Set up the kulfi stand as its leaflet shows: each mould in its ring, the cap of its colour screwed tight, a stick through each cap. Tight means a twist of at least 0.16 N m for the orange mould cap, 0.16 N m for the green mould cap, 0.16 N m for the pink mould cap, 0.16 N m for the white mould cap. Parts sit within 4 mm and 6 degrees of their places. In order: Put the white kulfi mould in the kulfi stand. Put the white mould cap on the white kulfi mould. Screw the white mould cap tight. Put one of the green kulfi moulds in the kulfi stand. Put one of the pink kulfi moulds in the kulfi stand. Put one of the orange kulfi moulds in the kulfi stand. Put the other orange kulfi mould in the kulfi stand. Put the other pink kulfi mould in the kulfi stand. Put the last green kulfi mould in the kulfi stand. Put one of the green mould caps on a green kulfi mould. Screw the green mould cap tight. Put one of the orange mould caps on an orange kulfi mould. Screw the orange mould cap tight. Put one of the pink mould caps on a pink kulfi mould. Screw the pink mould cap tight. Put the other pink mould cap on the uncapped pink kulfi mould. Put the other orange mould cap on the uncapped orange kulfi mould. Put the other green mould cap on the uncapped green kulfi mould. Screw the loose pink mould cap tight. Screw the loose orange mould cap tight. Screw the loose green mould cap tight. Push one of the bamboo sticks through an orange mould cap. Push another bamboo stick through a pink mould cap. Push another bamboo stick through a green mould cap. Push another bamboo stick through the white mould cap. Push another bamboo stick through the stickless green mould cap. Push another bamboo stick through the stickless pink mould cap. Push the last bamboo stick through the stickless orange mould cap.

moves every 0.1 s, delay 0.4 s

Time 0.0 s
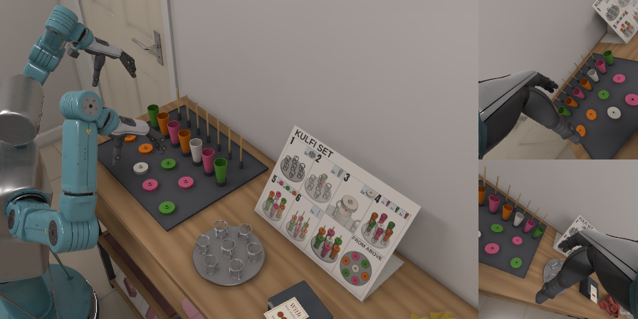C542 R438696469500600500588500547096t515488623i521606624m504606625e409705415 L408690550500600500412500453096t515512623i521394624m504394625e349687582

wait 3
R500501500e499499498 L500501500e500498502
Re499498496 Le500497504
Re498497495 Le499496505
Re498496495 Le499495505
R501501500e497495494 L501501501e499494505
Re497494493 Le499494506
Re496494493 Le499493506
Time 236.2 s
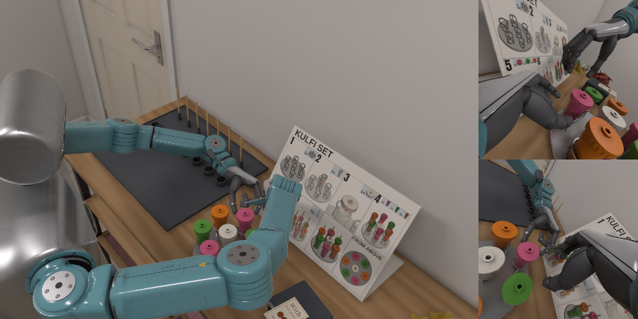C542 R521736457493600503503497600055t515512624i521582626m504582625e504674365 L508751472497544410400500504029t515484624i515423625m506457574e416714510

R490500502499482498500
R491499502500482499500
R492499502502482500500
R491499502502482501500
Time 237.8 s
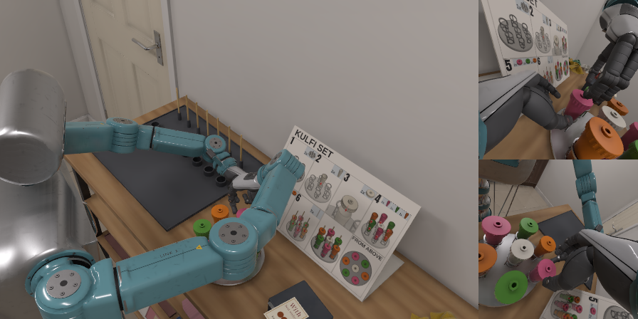C542 R507736461500600500420500560055t515512624i521582626m504582625e499682385 L508751472497544410400500504029t515484624i515423625m506457574e416714510

R500507500e500500500 L499506488
R500509500 L499508485
R500509500 L499508484
R500509500 L499506486
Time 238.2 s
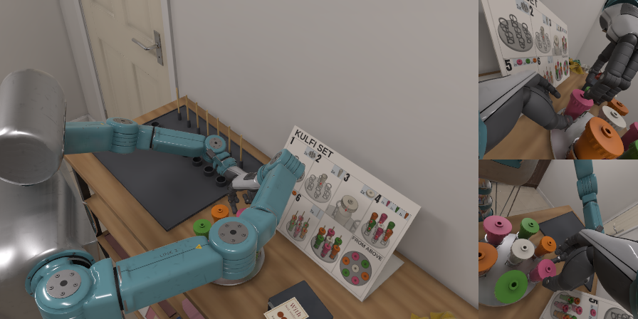C542 R507736461500600500419500559055t515512624i521582626m504582625e499683386 L508752472497544410400500504029t515484624i515423625m506457574e416714510

R500509500 L499505490
R500508500 L499504494t500496500i500503500
R500506500 Lt500494500i500505500
R500504500
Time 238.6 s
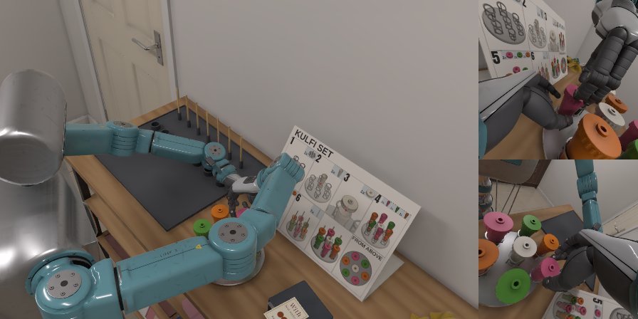C542 R507740461500600500419500559055t515512624i521582626m504582625e499684386 L507754466497544410400500504029t515484624i515423625m506457574e416716509

Lt500495500i500505500
Lt500496500i500505500
Rt500503500i500498500m500497500 Lt500496500i500505500
Rt500505500i500495500m500495500 Lt500496500i500505500
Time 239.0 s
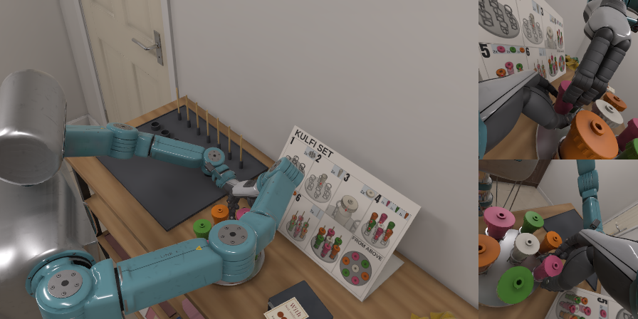C542 R507743461500600500419500559055t515512624i521582626m504582625e499686386 L507756463497544410400500504025t515481624i515425625m506457574e416717509

Rt500505500m500495500 Lt500496499i500504499
Rt500505500i500495500m500495500 Lt501487497i502513497m500500497
Rt500504500i500494500m500495500 Lt502479494i503521494
Rt500499500m500499500 Lt502477493i503522493m500500497
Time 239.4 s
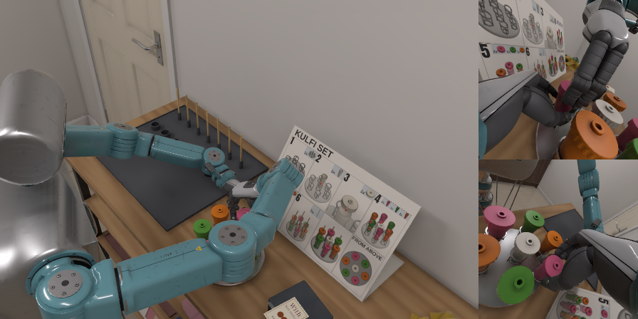C542 R507743461500600500419500559055t515512624i521582626m504582625e498686386 L507756463497544410400500504018t515477625i515430626m506457574e416717509

Rt500504499i500497499m500499499 Lt502476493i503523493m500500497
Rt501514498i500493499m500496499 Li503523492m500500497
Rt502523495i500488497m500493498 Lm500500497
Rt502524495i500486497m500492498 Lm500500497
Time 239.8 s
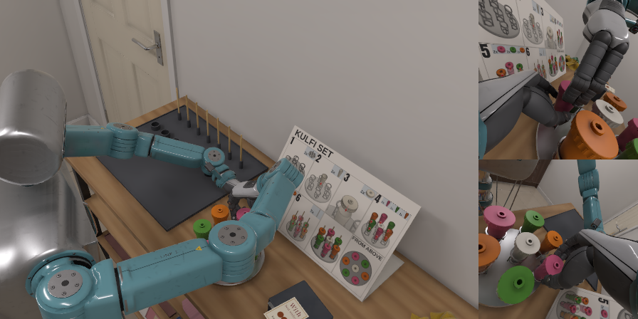C542 R507743461500600500419500559045t515516625i521576626m504576626e498686386 L507756463497544410400500504016t515475624i516432625m506456572e416717509

Rt502524495i500484497m500491498
R500501500m500490498 L500501500m500500497
R500501500500502500500t501523495 L500502500
R500502500500512500500t501520496i499487497m500492498 Lm500500497
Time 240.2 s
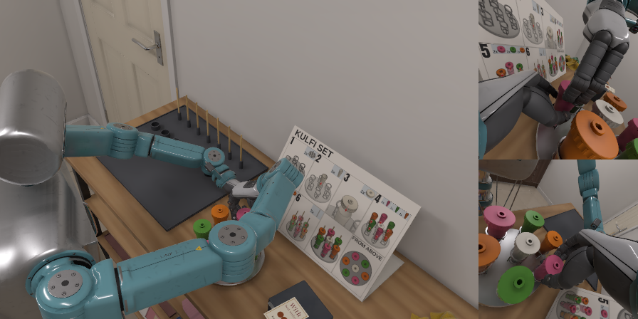C542 R507743461500600500419500559042t515518624i521575625m504576625e498686386 L507756463497544410400500504015t515474624i515432625m507456569e416717509

R500503500500524500500t500517497i499490498m501494499
R500503500500536500500e512488464
R500503501500544500500e510474467 Lm500499499
R500503501501543500500
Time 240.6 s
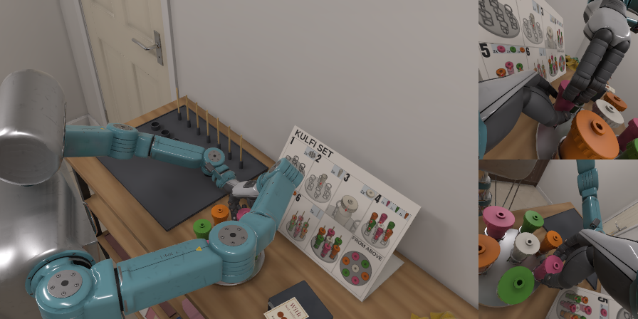C542 R507743461500600500421500561040t515519624i522574625m504574625e499686386 L507756463497544410400500504015t515474624i515432625m507456565e416718508

R500503500501536501500t503519496i499489498m500493498e501466490
R500503500501531501500t503520496i499488498m500492498
R500503501501529500500t503521495i499487497
R500503501500527500500
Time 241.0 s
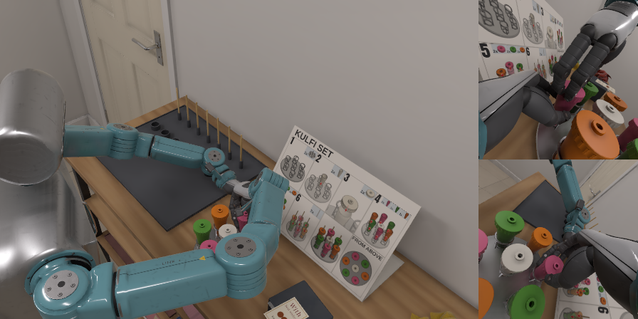C542 R506743461501600499463501593041t514518624i522574625m505575626e503679374 L507756463497544410400500504015t516474624i515432625m507456563e416717508

R500503500500524501500e484466521
R500503499500522501500e491484512
R500503499500522500500e500501501
R501503500500522500500t503522495i499486497m500492498e505512497
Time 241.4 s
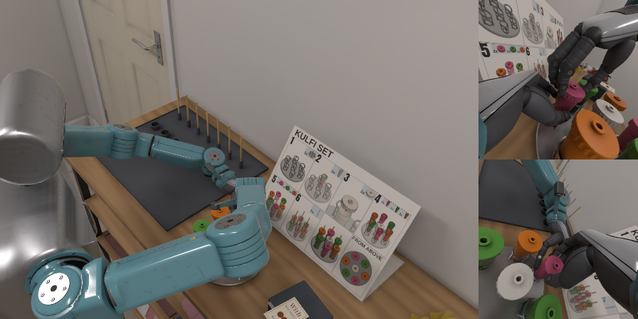C542 R506743461501600500508500600040t515518624i522573625m504574625e501663373 L507756463497544410400500504016t516474624i515432625m507455563e416717508

R501503501500531500500e508523499
R501503501500545500500t503524495i499485497m500491498
R501503501501555500500e500530520
R501503501501557500500e495533530
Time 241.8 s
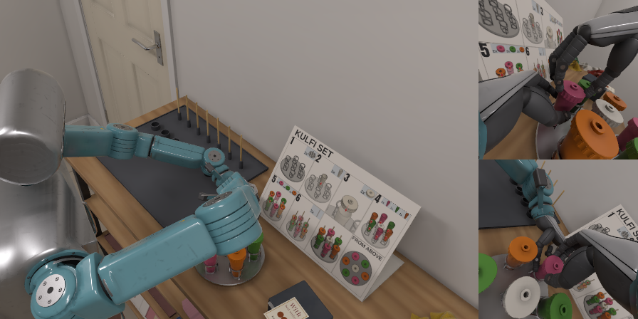C542 R506743461500600500539500592040t515519624i522573625m504574625e497655379 L507756463497544410400500504016t516474624i515432625m507455563e416717508

R502503500500557500500
R501503500499557500500t502523495i499486497
R500503500499550499500t501511498i499493499m500496499
R500503500499539499500t500501500i500501500m500501500
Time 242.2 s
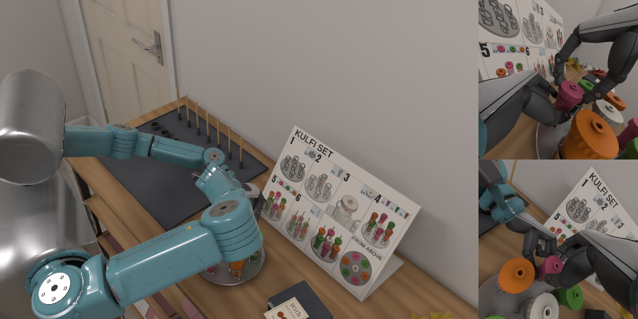C542 R506744462499600501587500548040t515519624i522573626m504574625e499664382 L507756463497544410400500504016t516474624i515432625m507455563e416718508

R499503499500525500500t500499500i500501500e490516515
R499503499500511500500t500499500i500502500m500502500
Rt501498500i500502500m500502500
Rt501497500i500503500m500503500
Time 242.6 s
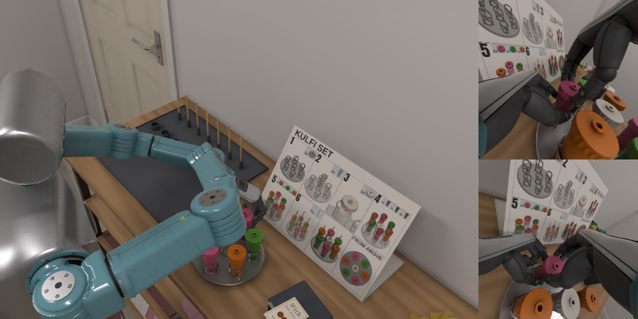C542 R507744462500600500597500475041t515518624i521574626m504574625e492673397 L507756463497544410400500504016t516474624i515432625m507455563e416717508

R500498500500496500500t500494500i500507500m500506500
R500493500500489500500t500495500m500504500e507498491
R500492500500476500500t500498500i499504500e514499480
R500497501500461500500i499500500e519496469
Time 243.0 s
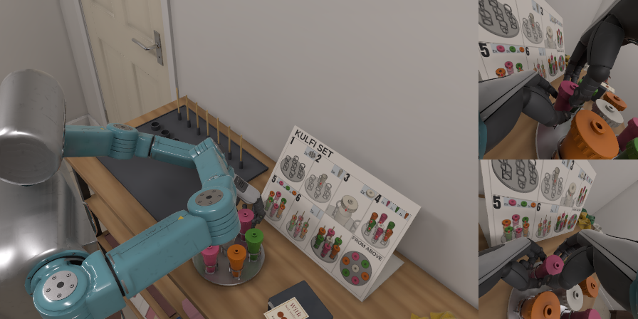C542 R507744462500600500592500461046t515516624i522577626m504577626e490677402 L507756463497544410400500504016t516474624i515432625m507455563e416718508

R500499500500452500500
R499500499500449500500
R499500499500448500500e517493457
R500500499500448500500
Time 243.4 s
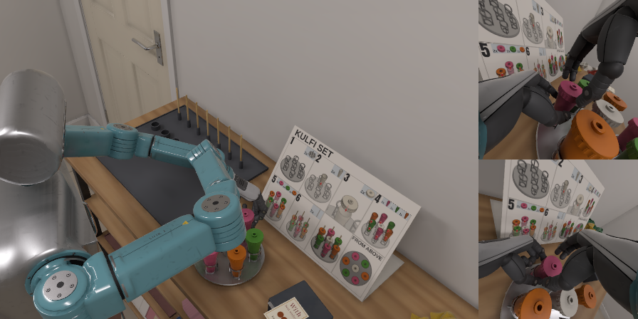C542 R507742462500600500599500485056t515511624i521583626m504582626e493676397 L507756463497544410400500504016t516474624i515432625m507455563e416718508

R500500499500450501500e510497464
R500500499500453501500
R500500500501457501500e503496483
R501500500501461501500
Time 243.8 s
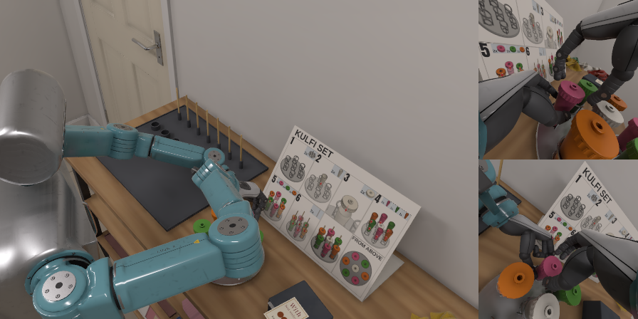C542 R506742462501600499582500557055t515512624i521582626m504582626e501674381 L507756463497544410400500504016t516474624i515432625m507455563e416718508

R502499500501465500500
R502500500501466500500e502523496
R501500500500463500500e501539502
R500500499500460500500e497545510
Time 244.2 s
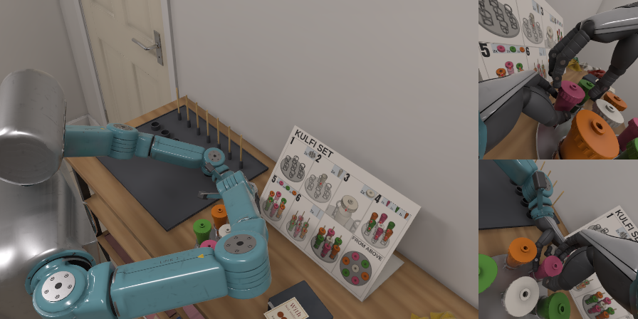C542 R506742461500600499529501596055t515512624i521582626m504582626e504672369 L507756463497544410400500504016t516474624i515432625m507455563e416717508

R500501499500456500500
R501501499500452500500t500501500m500499500
R500503500500458500500t500505500i500496500m500495500
R500506500500471500500
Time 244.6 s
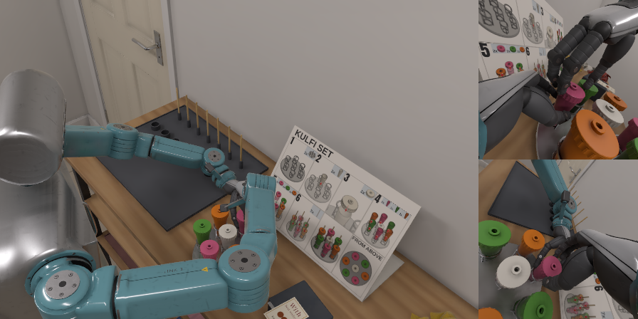C542 R506742461500600500477500597055t515512624i521582626m504582626e504681368 L507756463497544410400500504016t516474624i515432625m507455563e416718508

R501507500500484499500t500505500i500495500m500494500
Rt500504500i500495500m500494500
R501501500499506499500t500499500i500494500m500499500
R501501500499519499500i500494500
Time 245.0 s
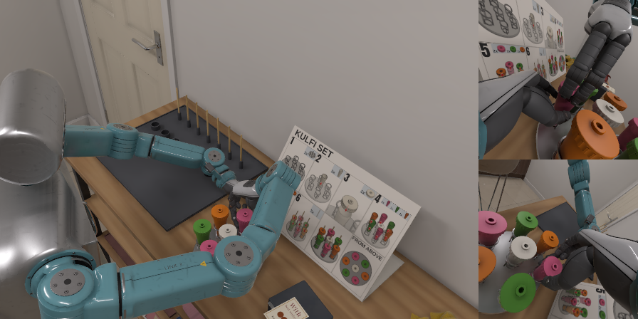C542 R506743461499600501425499566050t515514624i521580626m504579626e500691381 L507756463497544410400500504016t516474624i515432625m507455563e416717508

R500501500500532500500t500505499i500496499m500497499
R501501500500542500500t501515498i500492498m500493498
R501501500500546500500t502524496i500487497m500491498e511488464
R500501501500544500500t502525495i499485497m501490498
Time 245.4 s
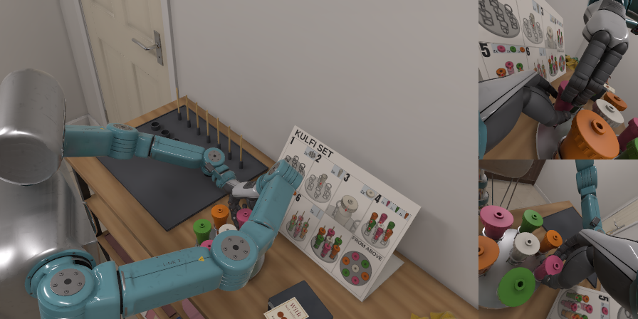C542 R506744461500600500424500565045t515515625i521575626m504576626e498691385 L507756463497544410400500504016t516474624i515432625m507455563e416717508

R500501501501541500500i499484496
R500501500501540500500m501489497e502489491
R500501500501540500500
R500501501501541501500
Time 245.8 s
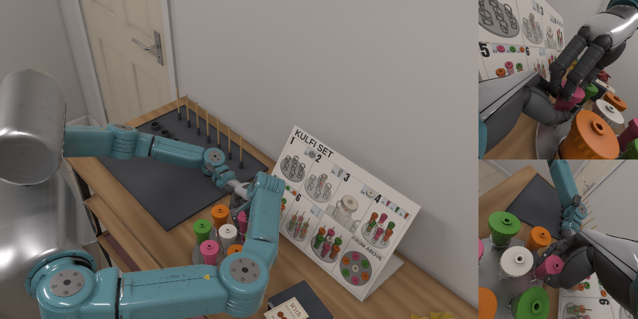C542 R506744461500600499473501596041t516518624i522574625m503575625e503690370 L507756463497544410400500504016t516474624i515432625m507455563e416718508

R500501502500545500500
R501501502500551500500
R501501502501556500500e491506537
R501501501500557500500
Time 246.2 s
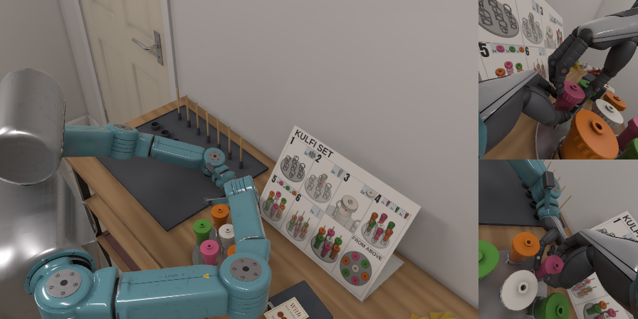C542 R506744461500600500531500595041t515518624i522573625m504574625e504684366 L507756462497544410400500504016t516474624i515432625m507455563e416717508

R501500501500557499500
R501501501500557499500e477508549
R500501500499550500500
R500500500499539500500
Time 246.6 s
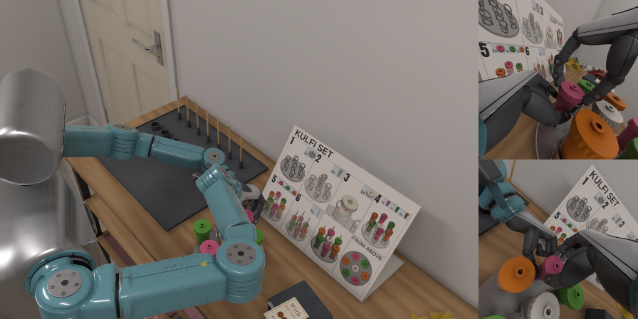C542 R507744462499600500588500548041t515518624i522573625m504574625e502686376 L507756463497544410400500504016t516474624i516432625m507455563e416717508

R500500499499524500500
hold
R499501500
Rt503524494
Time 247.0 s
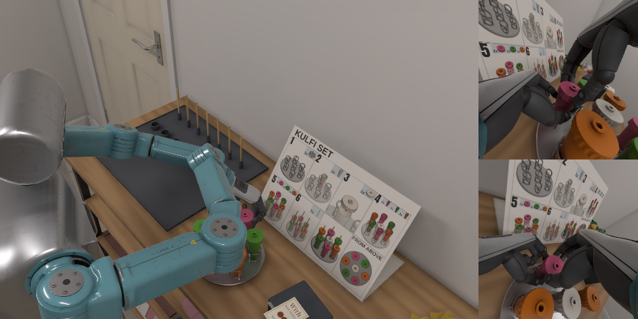C542 R507744462500600500597501474041t515518624i522573625m504574625e494690394 L507756463497544410400500504016t516474624i516432625m507455563e416717508

Rt503523495i498485497m501491498
R500500500500500500500t501511498i499493499m500496499
Rt499500500i501500500m500499500
Rt499499500i500501500m500501500
Rt499498500i500501500m500502500
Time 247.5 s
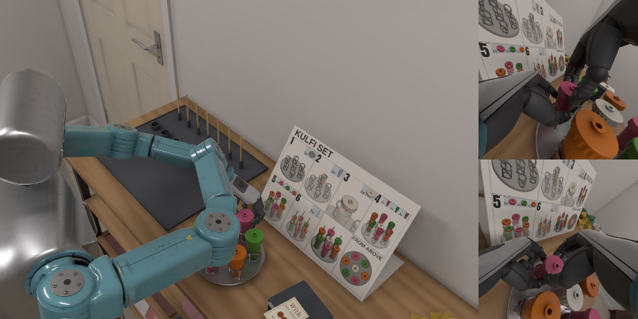C542 R507744462500600500592500461041t516518624i522573625m504574625e490691399 L507756463497544410400500504016t516474624i516432625m507455563e416717508

Rt499498500i500502500m500502500
Rt499497500i500503500m500503500
Rt500496500i499506500m500505500
Rt500497500
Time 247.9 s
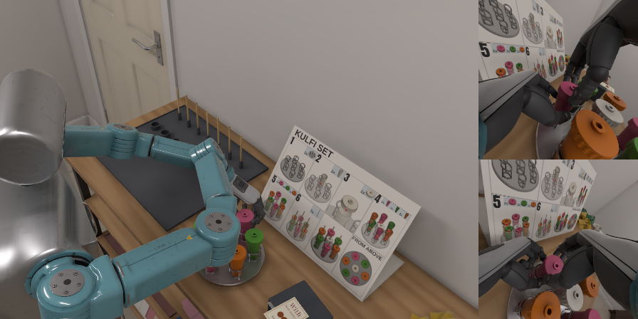C542 R507744462500600500592500461045t516516625i522576626m503576626e490691399 L507756463497544410400500504016t516474624i516432625m507455563e416718508

Ri499503500 Lt500477493
hold
R500498500500496500500m501500500
R500494500500489500500
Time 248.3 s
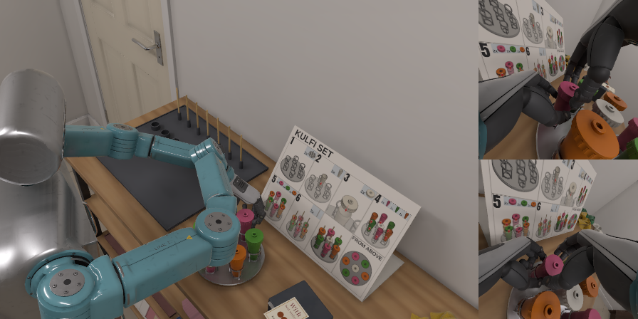C542 R507744462500600500592500461052t515513625i522580626m503580626e490691399 L507756463497544410400500504016t516474624i516432625m507455563e416718508

R501494500500476500500e514490481
R500497501500461500500e520489469
R499499500500452500500
R499500499500449500500
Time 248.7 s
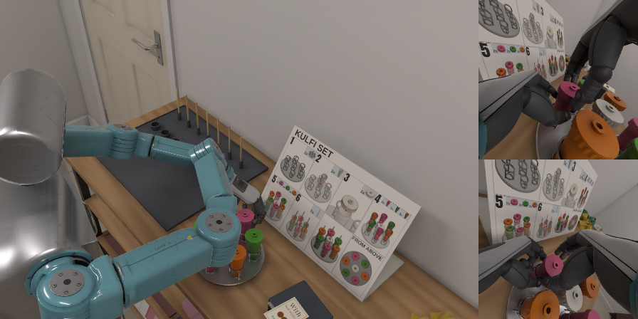C542 R507744462500600500594500465055t515512625i521582626m504582626e491691399 L507756463497544410400500504016t516474624i515432625m507455563e416717508

R499500499500448500500e517493456
R500500499501448501500
R500499500501448501500
R500500499500449501500e506495472
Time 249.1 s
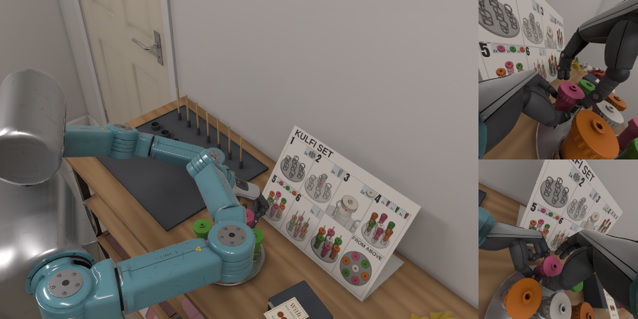C542 R507742462500600500598500522055t515512625i521582626m504582626e498687387 L507756463497544410400500504016t515474624i515432625m507455563e416718508

R500500499500453500500e503490482
R501499500501458500500
R502499500501461501500
R502501500501461501500
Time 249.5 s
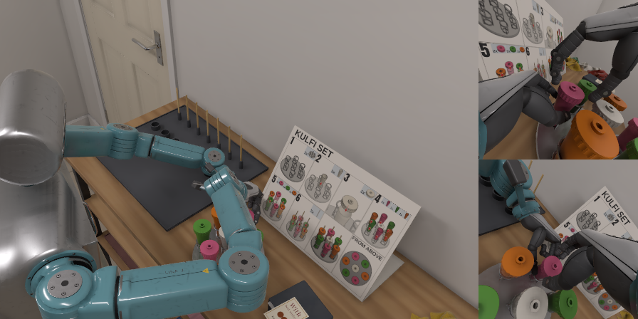C542 R506743461500600499555501583055t515512625i521582626m504582626e504685371 L507756463497544410400500504016t515474624i515432625m507455563e416718508

R501500501501460500500
R501500500500459500500e493525522
R500500499499454500500
R500502499500454500500t500504500i500496500m500495500
